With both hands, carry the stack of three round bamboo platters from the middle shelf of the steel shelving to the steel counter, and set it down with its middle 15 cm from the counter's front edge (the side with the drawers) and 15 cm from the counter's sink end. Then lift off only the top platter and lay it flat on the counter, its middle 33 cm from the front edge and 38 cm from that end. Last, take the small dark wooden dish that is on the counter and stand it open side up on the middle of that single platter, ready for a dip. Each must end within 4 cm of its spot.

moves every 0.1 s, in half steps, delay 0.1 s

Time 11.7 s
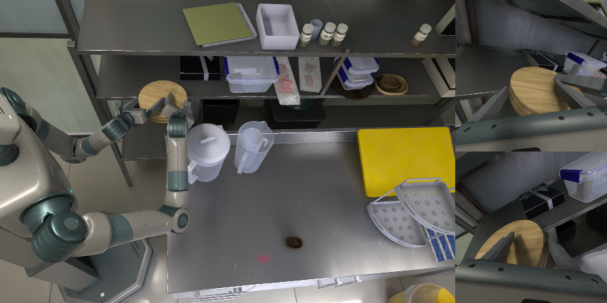C561 R479787460499549587583549473091e480800326 L448787460542535584588462472123e364826412

R499476373505522513500e481542413 L566474380500544489500e505502478
R499478373505520513500e482536411 L565474376499542488500e509500474
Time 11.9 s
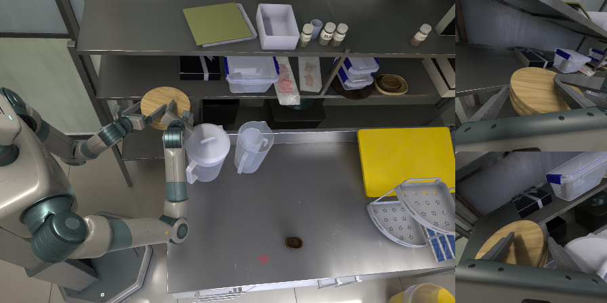C561 R483786448508549587580549465091e480803318 L452785451550535579585462463123e365827409

R500480376506518511500e484530408 L566478374499540488500e511500470
R504484377508516512500e489524401 L570482371499538488500e513502466
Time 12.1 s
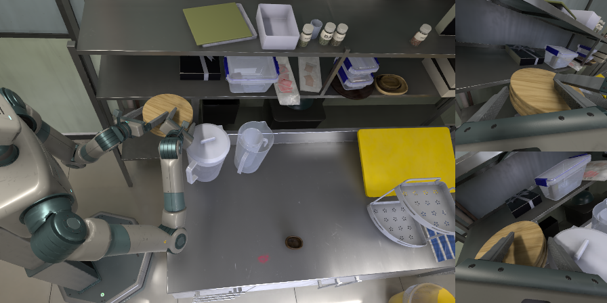C561 R485785439514549586577549460091e479804314 L455784444555535576583462458123e366826408

R507490379508514512500 L572488370499538488500e514500463
R511498380508512512500 L576494367497536488500e514500463
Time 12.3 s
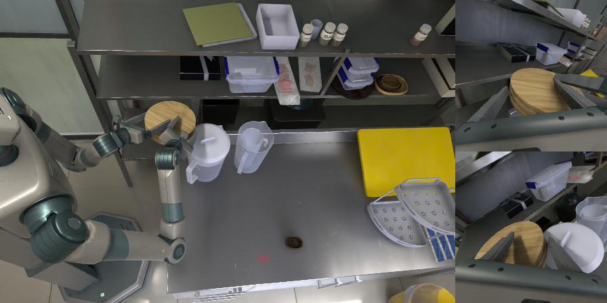C561 R488784427520549585574549454091e479806306 L458783435560535572579462452123e368826403

R515504382508510512500 L578502368497534488500e512500464
R516512385508510512500 L580510367497532488500e508498466
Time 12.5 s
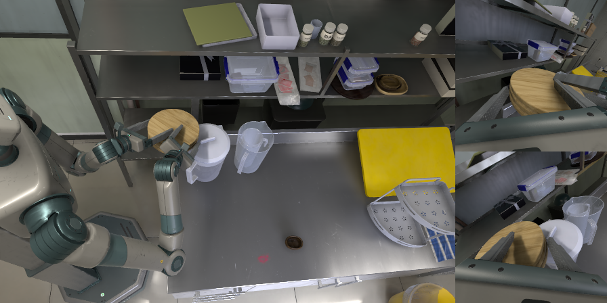C561 R494784412527549583570549448091e478807290 L464784422566535567575462446123e371826396

R517518387508510512500 L579516369497534488500e505498469
R518526390509510510500 L579524369496534489500e502500477
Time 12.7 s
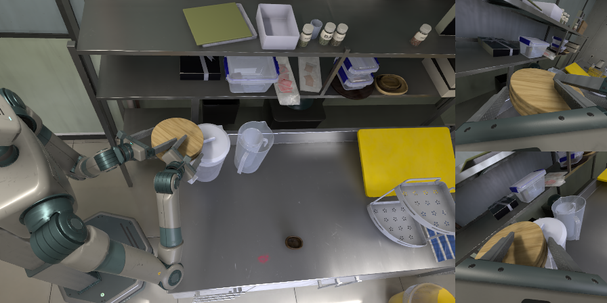C561 R497785404530549582568549446091e477807284 L468785415569535564573462443123e372826394

R517534392509512510500 L577532370496536489500e507498499
R514540393509514510500 L576538372494536489500e508498512
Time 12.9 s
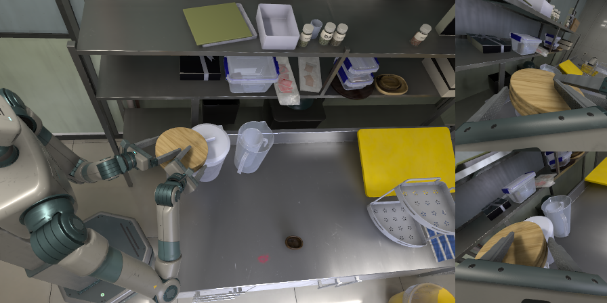C561 R501788392535549580565549442091e474806271 L473787406572535560569462439123e372826390

R512544394509516510500 L573542373494538489500e504500515
R508548397509518510500 L571546374493542490500e499500513
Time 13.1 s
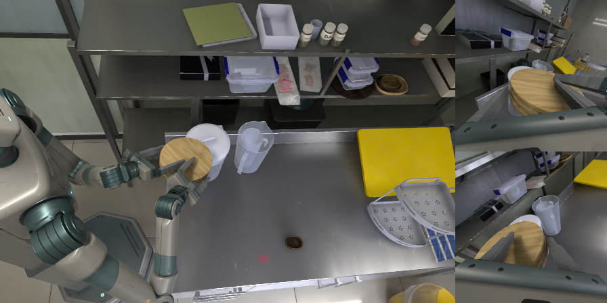C561 R507793379541549577560549437091e466804253 L480792394577534554564462433123e373826390

R506550396511520509500 L567548372493544490500e499500513
R502552396511524509500 L561552370493546490500e498500519
